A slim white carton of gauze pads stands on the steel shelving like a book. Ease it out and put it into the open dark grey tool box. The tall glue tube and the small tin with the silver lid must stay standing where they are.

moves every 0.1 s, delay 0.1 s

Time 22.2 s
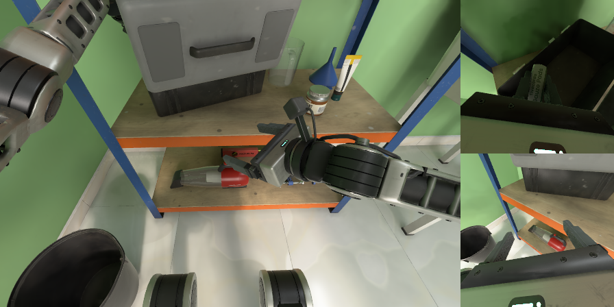C546 R509572327440542567567482572100e612563275 L450549412526568569586516452025e435529304

L500524480484497498500
L499526483487497499500
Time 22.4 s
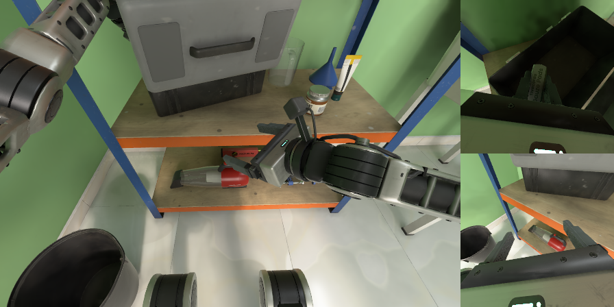C546 R509572327439542567567482572100e612563275 L450554408526575560588508453025e435529304

L497529488490497499500
L497527493493498500500
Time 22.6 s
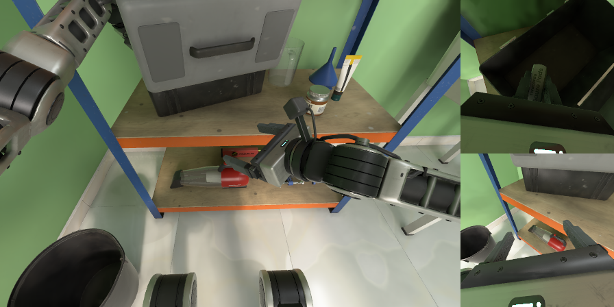C546 R509572327440542567567482572100e612563275 L450560404525580554589503454025e434531304

L497523496495499501500
L498518498
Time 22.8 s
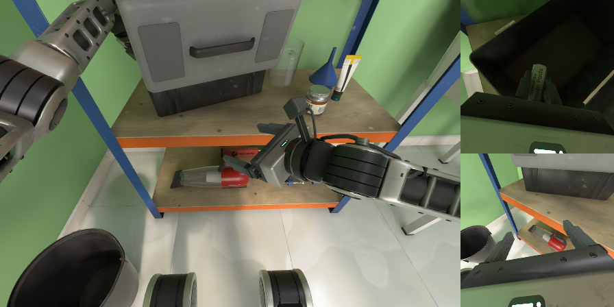C546 R509572327440542567567482572100e612563275 L449566403525583550590501455025e435532304

L499513499499500500500
L499509499
